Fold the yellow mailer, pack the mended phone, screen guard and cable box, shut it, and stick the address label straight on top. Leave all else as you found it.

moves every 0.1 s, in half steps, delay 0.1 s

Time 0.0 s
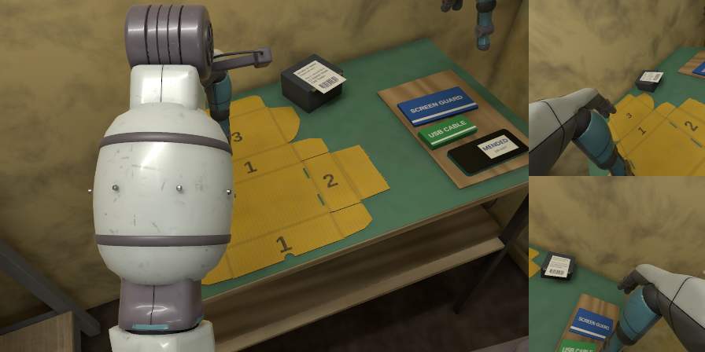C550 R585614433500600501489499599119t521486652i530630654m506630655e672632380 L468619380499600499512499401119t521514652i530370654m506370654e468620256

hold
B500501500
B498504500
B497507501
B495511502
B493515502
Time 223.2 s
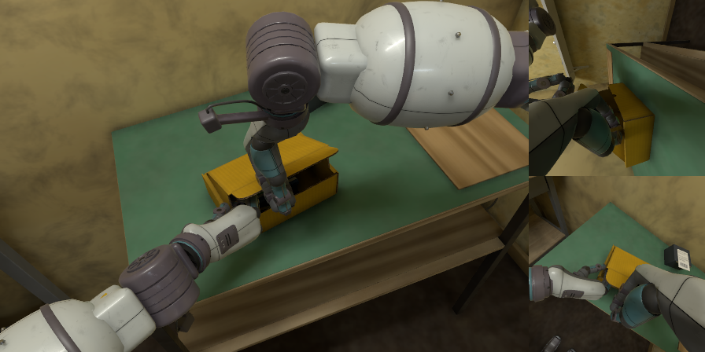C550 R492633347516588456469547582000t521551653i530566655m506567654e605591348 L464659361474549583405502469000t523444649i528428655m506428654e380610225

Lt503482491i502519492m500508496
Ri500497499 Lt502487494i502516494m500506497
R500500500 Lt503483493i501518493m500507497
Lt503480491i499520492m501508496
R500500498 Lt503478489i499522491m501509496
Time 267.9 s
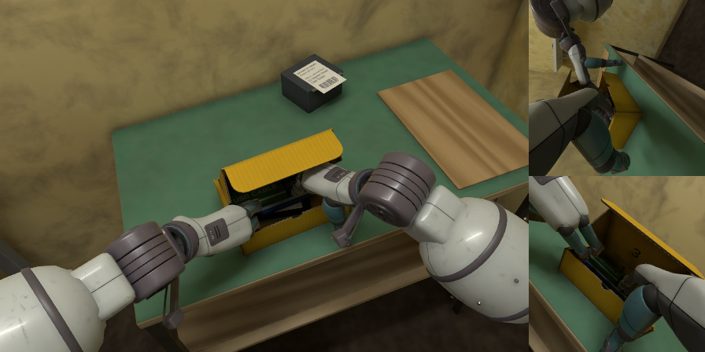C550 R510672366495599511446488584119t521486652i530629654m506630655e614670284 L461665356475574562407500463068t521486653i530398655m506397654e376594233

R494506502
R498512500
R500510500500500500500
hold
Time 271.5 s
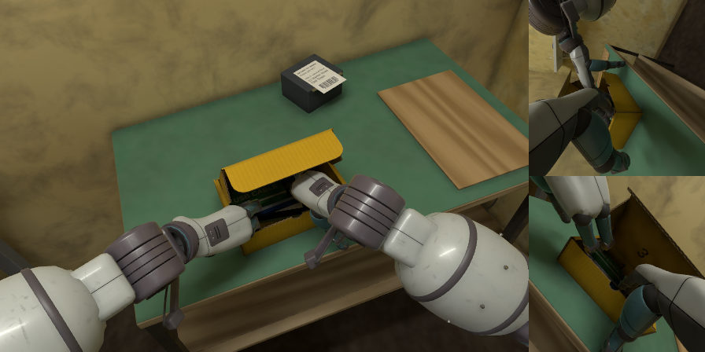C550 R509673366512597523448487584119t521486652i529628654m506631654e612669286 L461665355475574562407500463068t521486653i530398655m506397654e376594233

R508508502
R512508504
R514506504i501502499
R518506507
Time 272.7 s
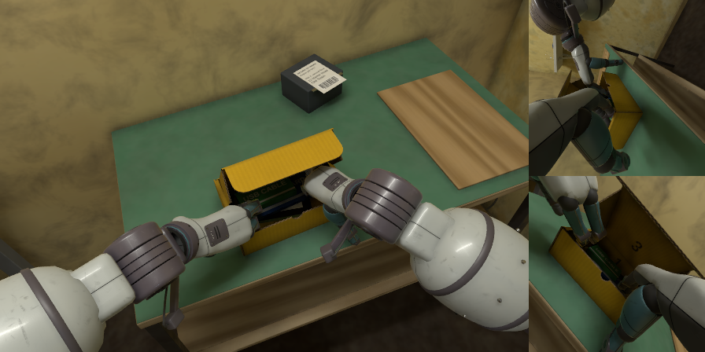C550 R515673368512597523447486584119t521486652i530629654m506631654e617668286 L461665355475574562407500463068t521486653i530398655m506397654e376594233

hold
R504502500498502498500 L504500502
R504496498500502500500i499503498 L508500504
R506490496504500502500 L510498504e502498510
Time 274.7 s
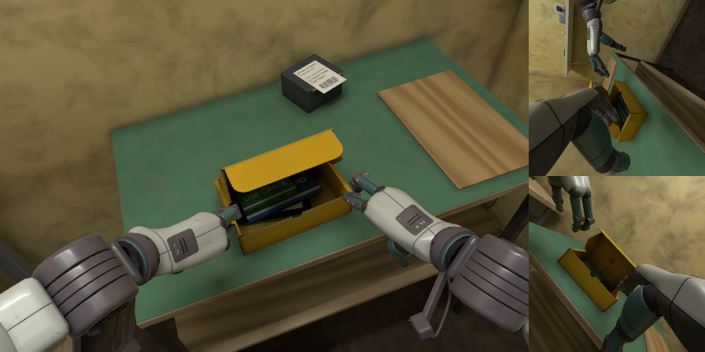C550 R533655346496588547446458573119t521486652i530627654m506631654e647666264 L455645339475574562407500463068t521486653i530398655m506397654e371578214

hold
hold
hold
R514490510494490504500t500507501i500498500m500495500 L496492502494500492500
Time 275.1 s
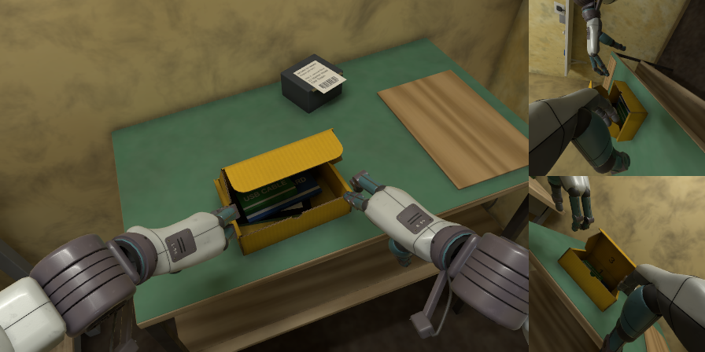C550 R533655347497588547446459574119t521486652i530627654m506631654e647666265 L454645339475574562407500463068t521486653i530398655m506397654e371578214

R525476525490478508500t500511501i500494500m500492500 L490484508489502484500
R537464535488468510500t500513502i500492500m500489501 L486474512483502477500
R543460539484462511500t500511501i500493499m500489501 L484472511479502475500
R543458543482460511500i500493499m500489500 L482470513479502473500
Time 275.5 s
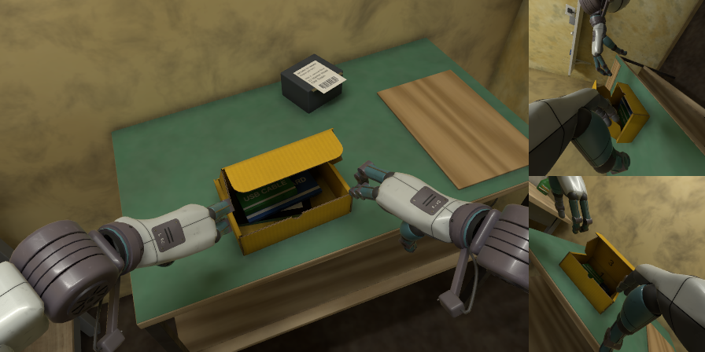C550 R537651351486591540436461566103t521497653i530618655m506621654e664651274 L453642340485582555407508464068t521486653i530398655m506397654e370574213

R538456547482460513500i500492500m500489500 L481470515479504471500
R532460551482460513500t500487498i500490500m500489500e584366559 L483472515477504469500
R528462555484462513500i500489500m500490500e562378558 L485476518477502469500
R524464559484464513500t500504500i501500500m500501500e526424547 L487480520479502471500
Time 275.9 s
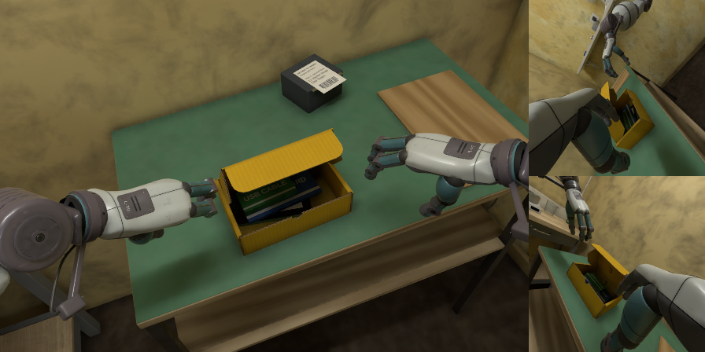C550 R544642360470593522422463550092t521496654i530608655m506608655e681625287 L450636342504591541409521464068t521486653i530398655m506397654e370574216

R520468561482464513500t500502500i500501500m500499500e485486540 L491484524479504471500
R516464571481460515500t500505500i500499500m500497500e450522548 L493484532475504469500
R509464578479454515500t500503499m500495500e424530569 L493490540471504465500
R493468584479448517500t500508500i500496500e399526593 L496496552469504461500e516546571
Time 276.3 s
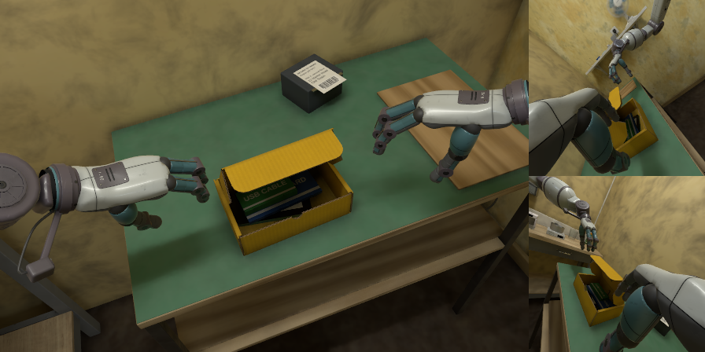C550 R548635372458591500414461532087t521497654i530606655m506604655e673626297 L449633347525593525414534461068t521486653i530398655m506397654e372578225

R473478583477446517500t500510500 L502502562469504461500e521554583
R443496576477446515500t500510500 L508512564469504463500e527554587
R420504569480448513500t500500499 L512510562473504465500e529546585
R408510553482456511500t500502500i500496500m500498500 L522512555477502469500e531544577
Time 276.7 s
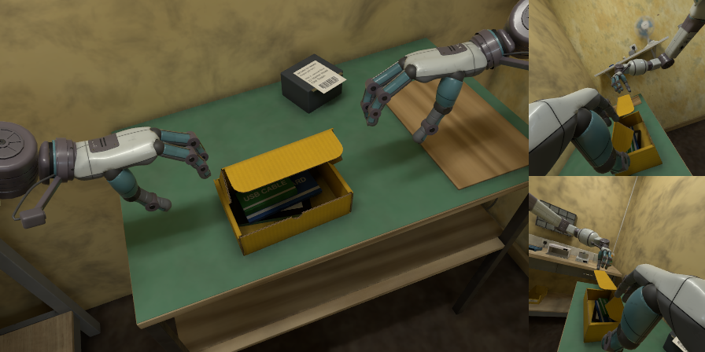C550 R540632387453583469412452505074t521509653i530603655m506603655e643628320 L451633358551586504424547455068t521486653i530398655m506397654e377588242

R409516537484464507500t500501500i500499500m500500499 L532516549481502473500e536558567
R420508513492476506500t500506500m500500499 L541508535489502484500e532550549
R434508494496486502500t500501500m500501500 L545508522494500492500e523538531
R453506480t500504500i500498500m500499500 L542504511e515528517
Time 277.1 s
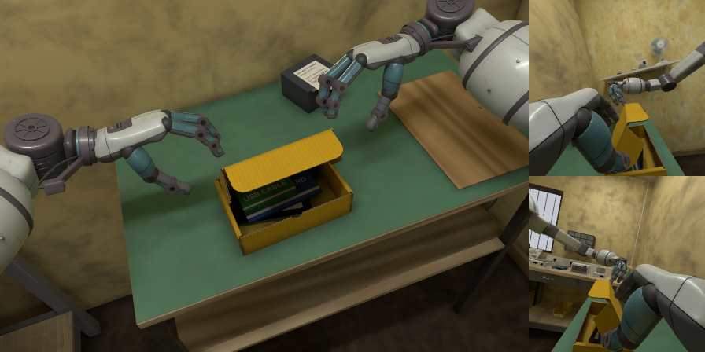C550 R522634393457576451416446490071t521511653i530601655m506602654e620626331 L458635367564576493431553450068t521486653i530398655m506397654e383598253

R463504481i500501500m500500501 L536502505e512524510
R480500489t500504500i500499500m500499500 L518498503
R492502496t500501500i500502500m500501500 L506502502500500500500
R498502500500500500500i500501500
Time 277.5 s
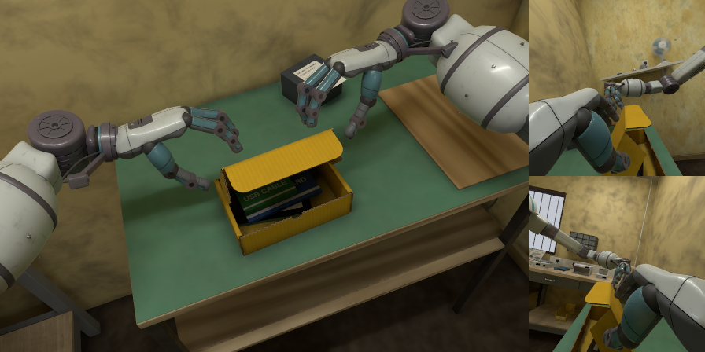C550 R516635390458576450416447489068t522514653i530601655m506602654e617627331 L464635368564576493432553450068t521486653i530398655m506397654e385601255

hold
L502500500
R492502496 L510500500
R482504491 L520502503
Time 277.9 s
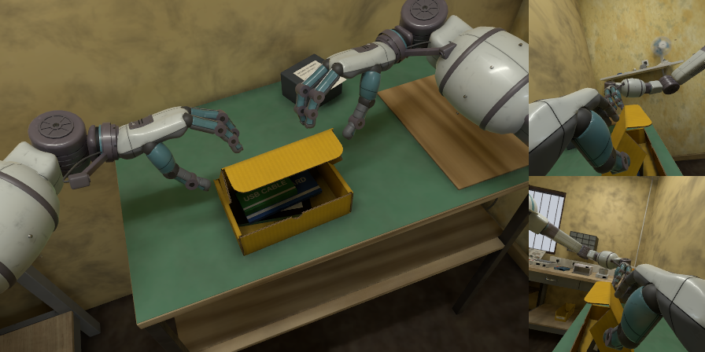C550 R516635390458576450416447489068t522514653i530602655m506603654e617627331 L464636369565576493432553450068t521486653i530398655m506397654e385601255

R478506489 L524502505
R482504489 L522502505
R484504489 L518502505
R486502490 L516502503
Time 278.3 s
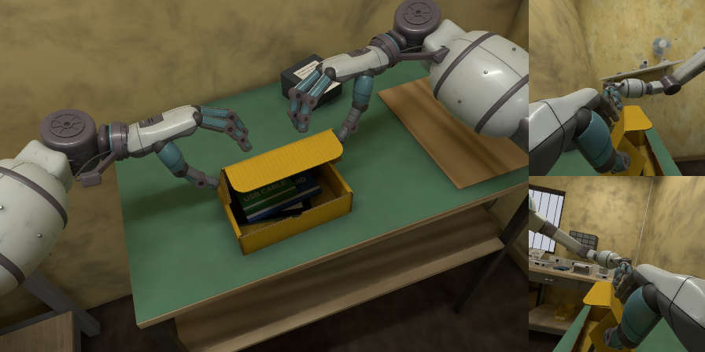C550 R512636388458576450416447489068t522514653i530602655m506603654e616628330 L469636370565576493432553450068t521486653i530398655m506397654e386603257

R488500494 L512502502
R490500496 L510502502
R494504496502500502500t500502500 L510504500502500500500
R500508492506500502500 L508508496504500502500
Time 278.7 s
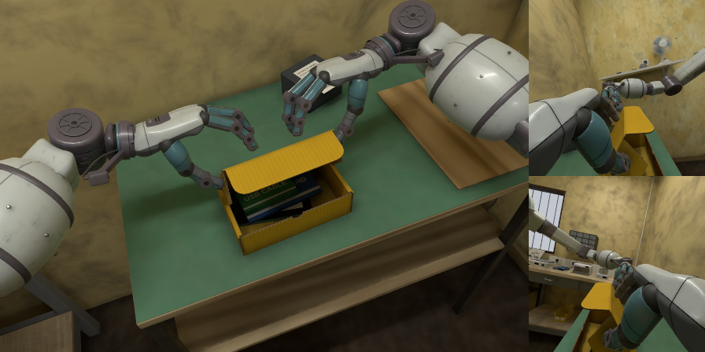C550 R510636386459576450416447489072t522510653i530602655m506603654e615629330 L471636370564576493432553450072t521489653i530398655m506397654e386603257

R504512488508500504500t499505500 L508512490508500502500t500496501
R505516484510500504500t499506500 L509516484512500502500t499495501
R507520480512500506500 L511522480514500504500t499494500
R507522478516500507500t499507500 L511524480516500507500t499493500
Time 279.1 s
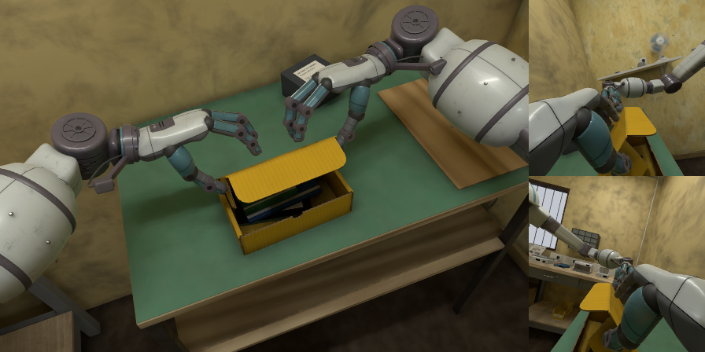C550 R511639384457578455417446486072t522511653i530602655m506603654e618632327 L472639368562578497430554453072t522490654i530398655m506397654e385604254

R507524480516500509500 L511524480516500505500t499493500e491504474
R507526480516500509500t500507500 L511526480516500505500
R505524482514500506500t500507500 L509526484516500505500t499494500
R503522484512500506500 L508524486514500504500
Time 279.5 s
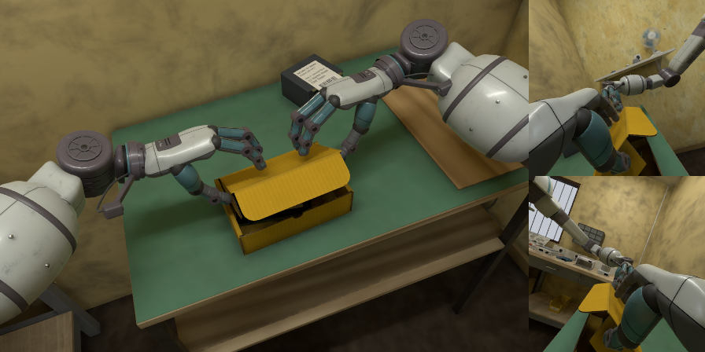C550 R512644380453581464420444479070t521512653i530602655m506603654e623637322 L473644364559581506428556459069t522487654i530398655m506397654e384605249

R500514490508500504500 L506516492510500502500t499494500
Rt500507500
R498500500
hold
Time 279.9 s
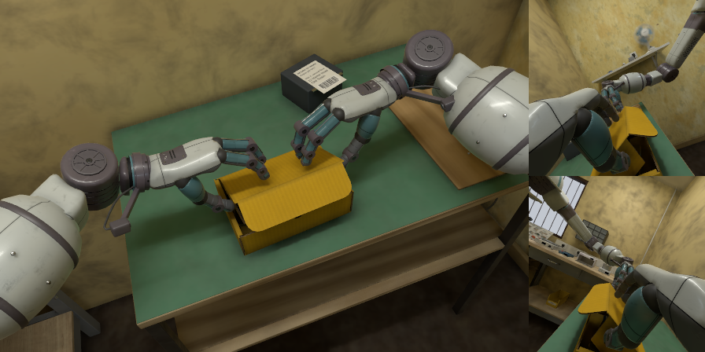C550 R513646379452582468421444477069t521513653i530602655m506603654e625639320 L474646363557582511426556462068t521486653i530398655m506397654e383605247

Rt501506500
Lt499495499
R498502500502498498500 L502502500t499496499
R498504502504496490500e502482514 L500502500500498498500
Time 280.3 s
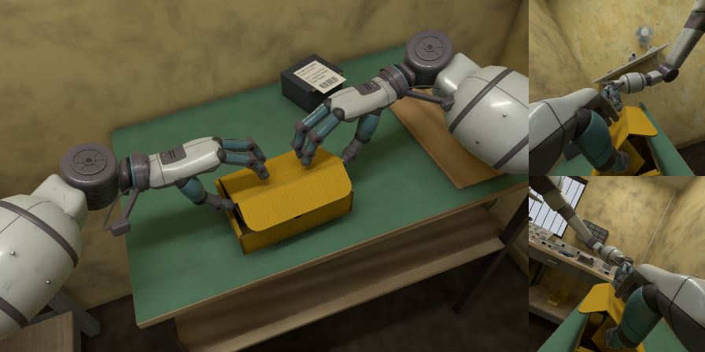C550 R513646379452582468420444476068t521514653i530602655m506603654e625638321 L474646362557582511426556462068t521486653i530398655m506397654e383605247

R498504504507496484500 L496502498
R496504502507496484500 L488502496
R496506498504498488500t500503499 L476498499504502500500t500500501i500497500m500497500
R496504498502498494500t500502499 L462490509506504500500t500506501i500494500m500494500
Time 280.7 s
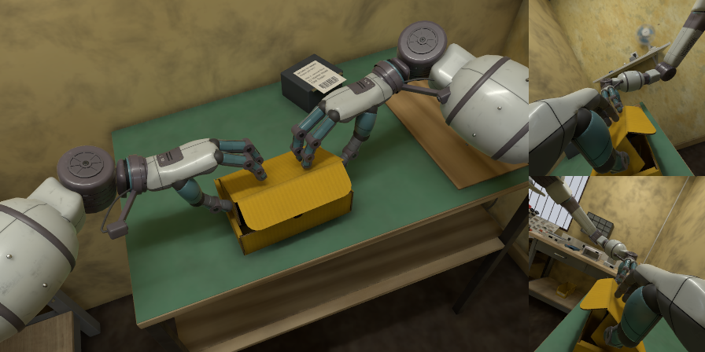C550 R513647379462588471416454472065t522517653i530602655m506603654e625634324 L471646362557581512427557462066t521484653i530397655m506397654e383605245

L451490530510510500500t500512501i500491500m500491500e509500524
Rt500499500 L446498560512520504500t501514500i500489500m500490500e528506567
Rt500499500 L453508588510528508500e550510610
Rt500499501 L464520609508532510500i500496500m500496500e571510642
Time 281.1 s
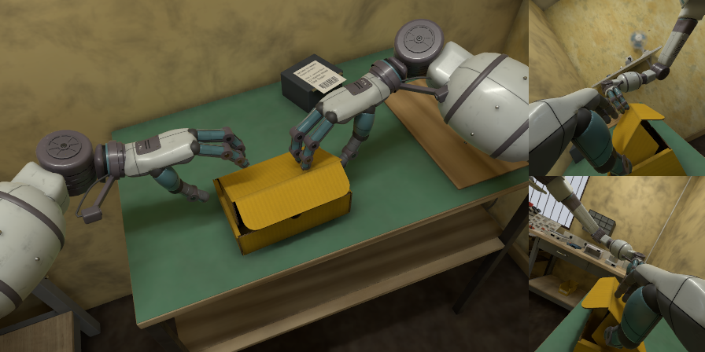C550 R513647379463588471416455471066t522516653i530602655m506603654e624634324 L461645373557582511422557476092t521497654i530385655m506386655e388607257

Rt500498501 L492526610508534512500e589500655
Rt499498501 L537528595505536516500t500501500e599492649
L576526573503534516500e600488629
Rt500499500 L593526545502526514500e583492597
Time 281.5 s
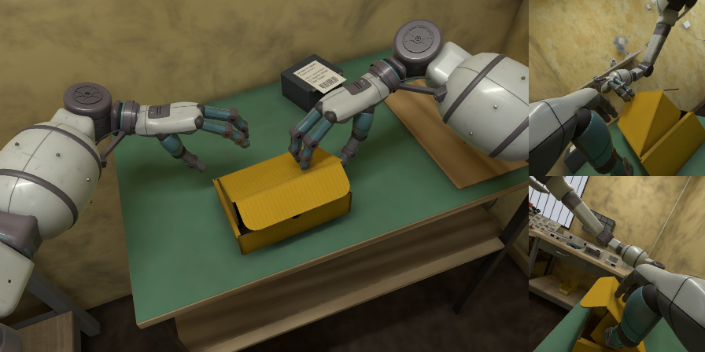C550 R512647379463588471416455471068t521514654i530603655m506603654e624634324 L465652392552585500415552499095t521500653i530384655m506385655e407607287

L589524525502518512500e562496562
L574524512502512508500e545502538
L556530504500508504500e531510523
L536532497
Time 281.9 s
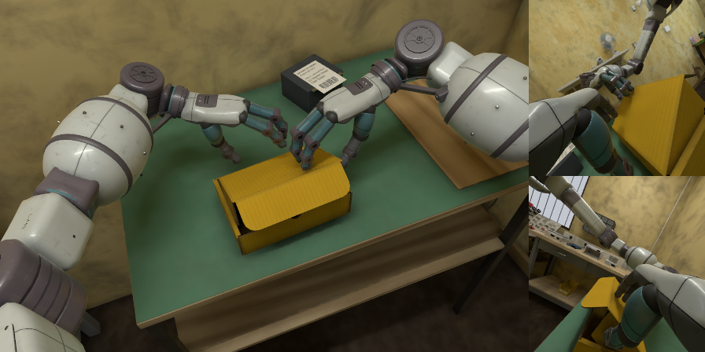C550 R513647379463588471416455471069t521514654i530603655m506603654e624634324 L481657395547588496412547508095t521500653i530384655m506385655e418607297

L522524497500500502500
hold
L504500498
hold
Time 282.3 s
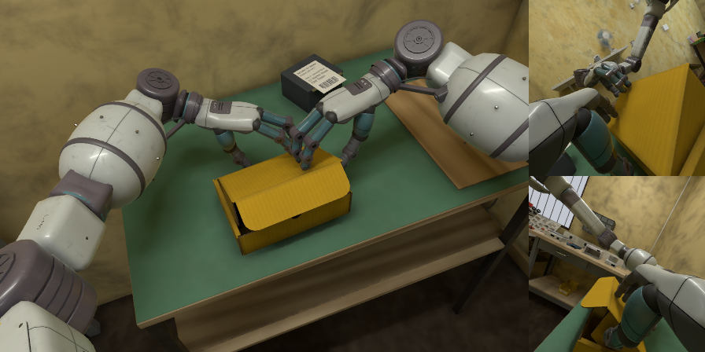C550 R513647379462588471416455471069t521514654i530603655m506603654e624634324 L484660395546589496412546508095t521500653i530384655m506385655e419609297

L500500500
R502498502 L498500498
R506494504 L500500492500502498500
R514490508 L502498488500502496500
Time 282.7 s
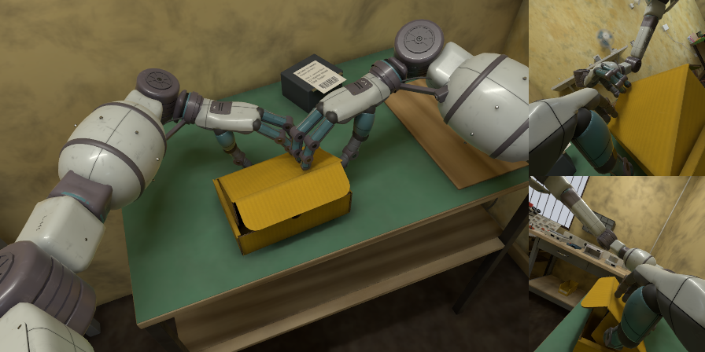C550 R513647379463588471416455471069t521514654i530603655m506603654e625634324 L484660394546588495412547509095t521500653i530384655m506385655e418609296

R522486513 L502498488500502494500
R532482515t500502500i500498500m500497500 L500498492
R544480515t500504500i500495500m500495500 L500500496498500498500
R562476514500502498500t500504500
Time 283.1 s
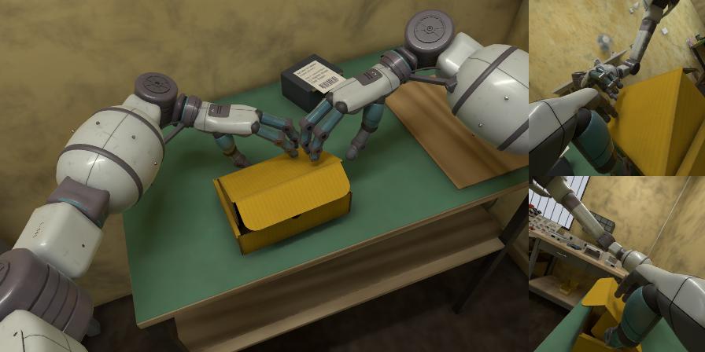C550 R519643382462588471416455471065t521515654i530601655m506600654e627632325 L484659392549587495413549509095t521500653i530384655m506385655e418610295

R582470507502510496500t500504500i500495500m500495500e569480484
R584470487504520492500t500504500i500495500m500495500e597484465
R566478452506538486500t500504500i500495500m500495500
R539490421507550482500t500504500i500494500m500495500
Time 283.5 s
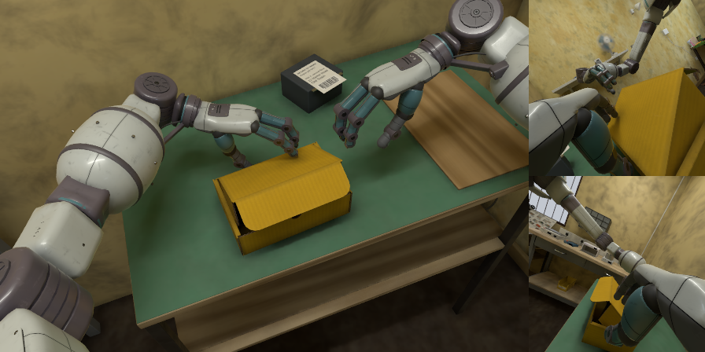C550 R535638380464591479409461484054t522520654i530594655m506594654e646629318 L484660392549587494413549509095t521500653i530384655m506385655e418610295

R517494407509556480500t500504500i500494500m500495500
R503500402511556480500t500504500i500494500m500495500
R493506404509556482500t500505500i500494500m500495500 L500502500
R483508409507556484500t500505500i500494500m500495500
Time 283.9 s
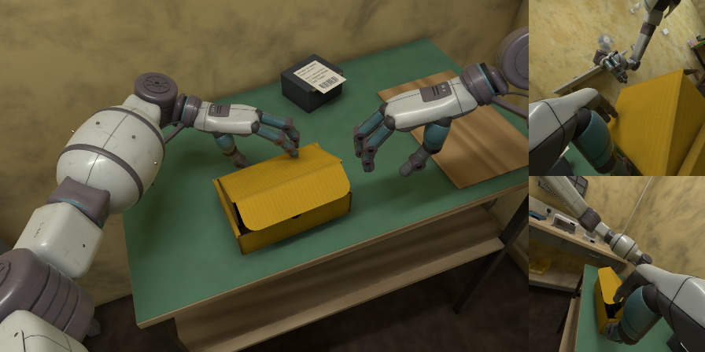C550 R538638361474597499405475520043t522524654i530587655m506588654e668625303 L484659392549587495413549509095t521500653i530384655m506385655e418610295

R469512415505556484500t500505500i500494500m500495500e503520478
R451514424500556486500t500505500i500494500m500495500e456554499
R430520436496558488500t500506500i500494500m500495500e407580517
R416524445494560488500t499506500i500494500m500495500
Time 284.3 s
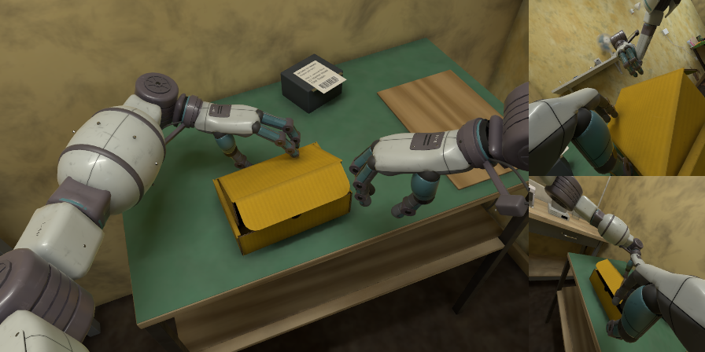C550 R529641346485599508419483556030t522530654i529580655m506582654e661634301 L485660392549587495413549509095t521500653i530384655m506385655e418610295

R406528451494560490500t499506499i500494499m500495500
R403528457494556490500t500506499i500494499m500495500
R405526469496548492500t500505500i500494500m500495500
R410526485498538494500t500504500m500495500
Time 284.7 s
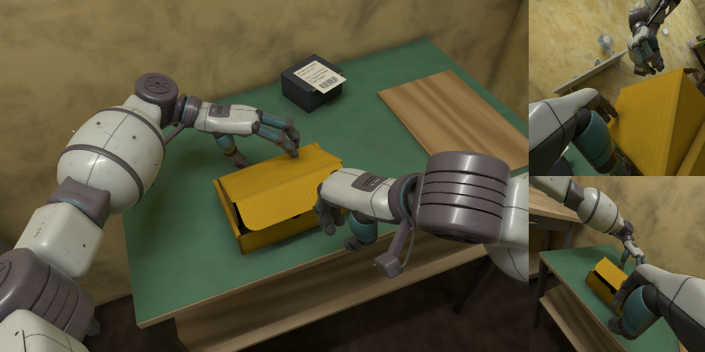C550 R510646337493599508447490584016t521537653i529572654m506576654e629651306 L484660392549587495413549509095t521500653i530384655m506385655e418610295

R422526501498528494500t500504500i500496500m500495500 L500500500
R436522510500518496500t500505500i500494500m500495500
R452516512500512498500t500505500m500495500e442504508
R468512507500508500500t500505500i500496500m500495500e464500505
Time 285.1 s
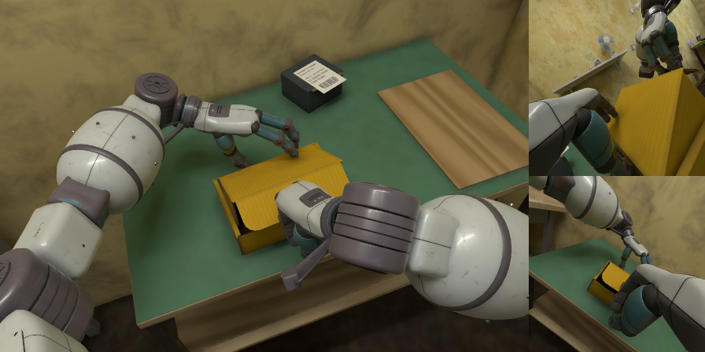C550 R497651338496600508461492592005t522542653i529567655m506570655e610655308 L484660392549587495413549509095t521500653i530384655m506385655e418610295

R486506504t500505500m500495500
R496502500t500505500m500496500
Rt500505500
R500500500t500505500
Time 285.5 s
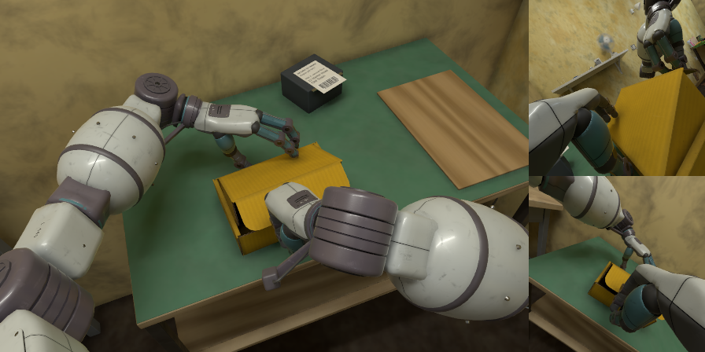C550 R495651339496600508462491592000t522548653i529565655m506565655e608655308 L485660392549587495413549509095t521500653i530384655m506385655e418610295

R498506504t500503499i500497499m500499499 L500500500500500498500
R494514514t500506498i500494498m500498499 L498498498500500496500
R489520520502500500500t500503499i500497499m500499500 L496498498500500494500
R489522520508502502500t500503499i500497499 L496498498500500492500
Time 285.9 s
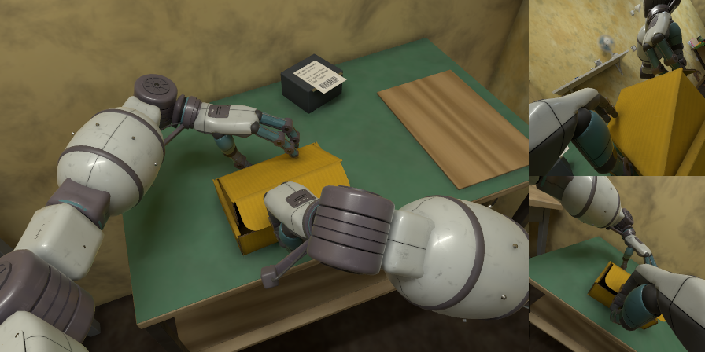C550 R494653341497600508462491592000t521550653i530564655m506563654e608655308 L484659392551586495415551509095t521500653i530384655m506385655e418611294

R491520518512500504500 L498498498498500492500
R493518520512500504500m500501500
R491516524508500504500
R491518526
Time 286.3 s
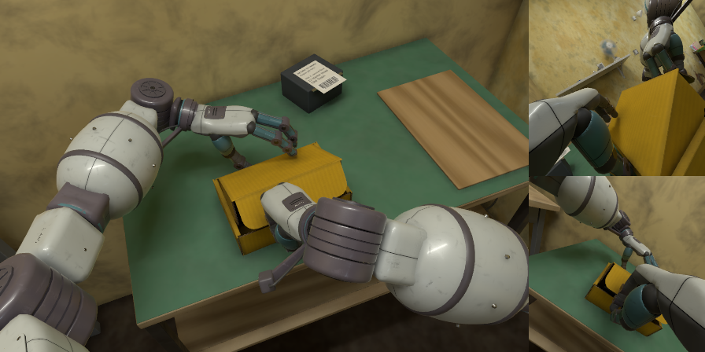C550 R492657345494599516463483591000t521549653i530564655m506561653e610656306 L484659392554584494417554509095t521500653i530384655m506385655e418612294

R491518524
R491516520496500498500
R494512514494500498500
hold
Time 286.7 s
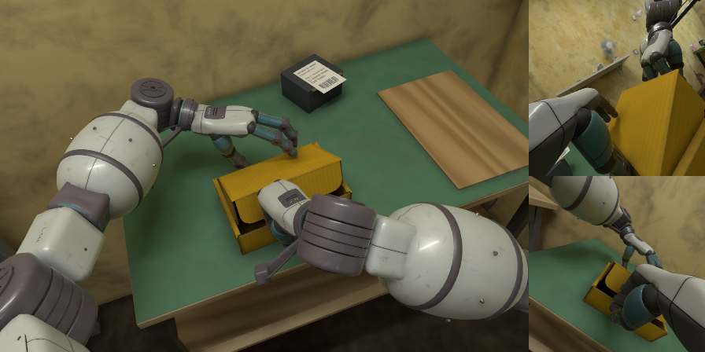C550 R490660349495599514463485592000t521549653i530564655m506562653e609656307 L484659392554584494416554509096t520501653i530384655m506385655e418612294

hold
Lt502498500
Lt503498500
R498504502494500498500 L502502500500500502500
R498510502488502496500e488494510 L506504500502502510500
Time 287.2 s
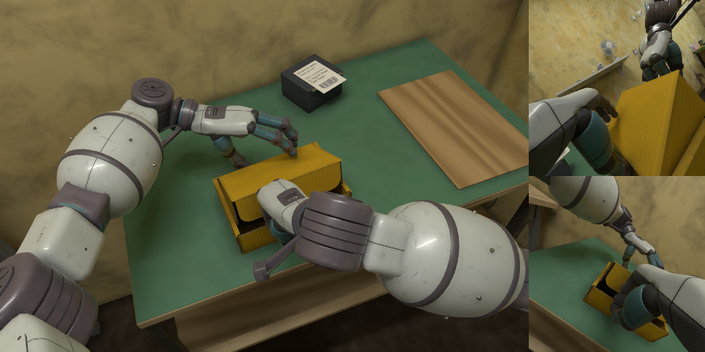C550 R490661349495599513463486592000t521549653i530564655m506562653e608656307 L484659391553584494416554509096t520500653i530384655m506385655e418612294

R498516500482502493500 L508506500501502516500t504498500
R500520496480502493500 L508506500501500518500
R502522492480500493500 L508506500501500516500
R504520488480500491500 L506506498502500514500t503497501
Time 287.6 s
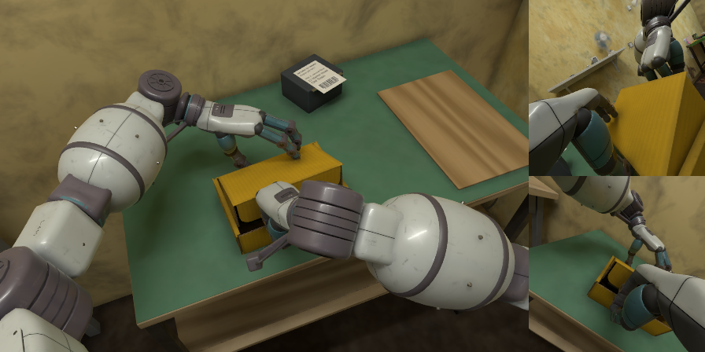C550 R490664348499600502464498593000t521549653i530564655m506562653e606656307 L485660392543590495411544511096t521500653i530384655m506385655e417609295

R504516488480500491500 L506506500502500514500
R504512490478500491500 L506506500502500514500
R502508494482498493500 L506506500502498512500
R502504498488498496500
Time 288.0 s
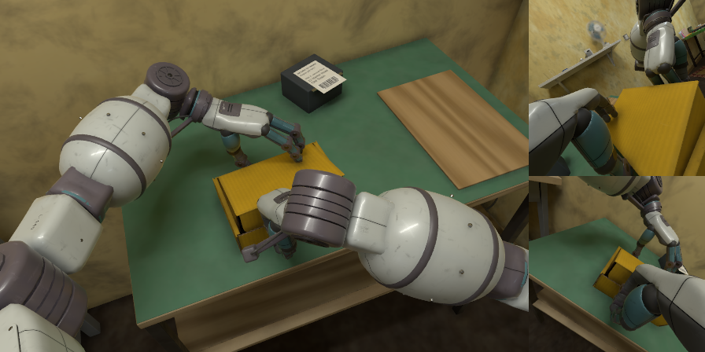C550 R491667345504599490464511593000t521549653i530564655m506561653e603656307 L486661392536593496407536512096t521500653i530383654m506385655e417607295

L502506498i499502500
Lt504497501
hold
R500500502 L504502500500500508500i500503501
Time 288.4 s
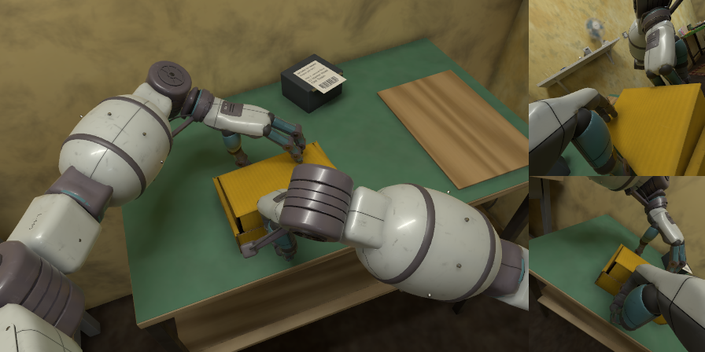C550 R492667344505599488464513592000t521549653i530564655m506562653e602656308 L486661391535594496407535512096t520501653i529383654m506385655e416607295

R500500500 L510498500501500524500t505496501e492468508
R502494492498502500500 L516492501505500540500e488446514
R509486480 L520486499506498554500e489430520
R513476470 L520484487508498556500t504497500i500503500e489432518
